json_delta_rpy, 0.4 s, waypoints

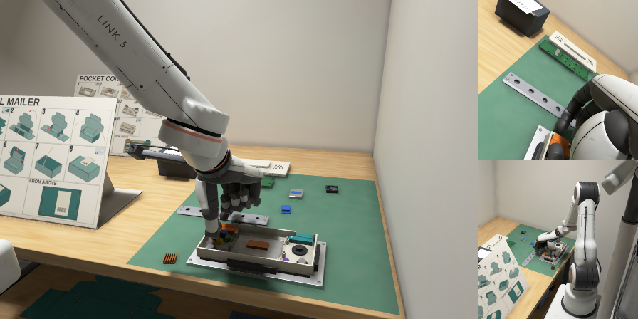R 387 -399 823, 2 1 -100, 99 -10 2, 9, tips 24 45 155, 25 88 157, 9 61 97, -14 58 86, -31 58 77. Base. Camera -175 -573 1199, 91 21 -36, 21 -98 -4

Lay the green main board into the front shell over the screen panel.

{"arm": {"position": {"x": 10.6, "y": 1.9, "z": 19.0}, "rotation": {"roll": 0.0, "pitch": -0.8, "yaw": -4.0}, "grip": 0.07, "thumb": {"thumb_x": 0.1, "thumb_y": -0.6, "thumb_z": 0.0}, "index": {"index_x": -0.2, "index_y": 0.0, "index_z": 0.0}, "middle": {"middle_x": 0.0, "middle_y": 0.5, "middle_z": 6.8}, "ring": {"ring_x": 0.0, "ring_y": 0.6, "ring_z": 4.4}, "little": {"little_x": 0.6, "little_y": -1.7, "little_z": 5.6}}, "base": {"forward": 0.0, "left": -0.1, "turn_left": 0.0}}
